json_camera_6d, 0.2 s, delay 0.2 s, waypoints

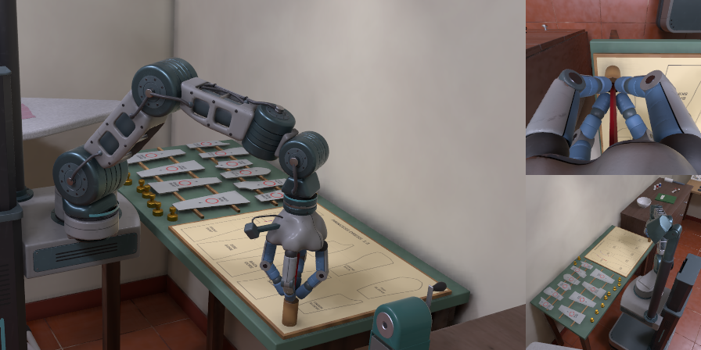R 55 208 1431, -6 93 36, 25 -33 91, 14, tips 0 -17 156, 16 0 157, 0 16 157, -16 0 157. Base. Camera 770, 7 -93 -35
{"arm": {"position": [0.055, 0.208, 1.431], "rotation": [-0.967, -0.146, 0.211, 0.249, -0.331, 0.910], "gripper": 0.014, "thumb": [0.000, -0.017, 0.156], "index": [0.016, 0.000, 0.157], "middle": [0.000, 0.016, 0.157], "ring": [-0.016, 0.000, 0.157]}, "base": [0.000, 0.000, 0.000]}

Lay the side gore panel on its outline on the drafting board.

{"arm": {"position": [0.055, 0.208, 1.431], "rotation": [-0.969, -0.143, 0.203, 0.240, -0.332, 0.912], "gripper": 0.020, "thumb": [0.000, -0.021, 0.157], "index": [0.021, 0.000, 0.157], "middle": [0.000, 0.021, 0.157], "ring": [-0.021, 0.000, 0.157]}, "base": [0.000, 0.000, 0.000]}
